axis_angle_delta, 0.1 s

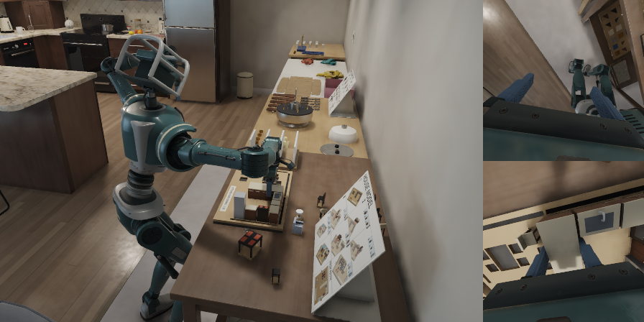R 387 -324 61, 0 -1 -100, -71 -71 1, 54. L 254 330 321, 0 0 -100, 0 -100 0, 110. Base. Camera -426 -1326 855, 49 74 -46, 84 -55 1

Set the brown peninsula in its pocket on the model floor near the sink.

right position: 0.0 0.0 -0.1; rotation: 0.47 0.87 0.15 0.4; gripper: 4.8
left position: 0.0 0.0 0.0
base: 0.0 0.0 0.0
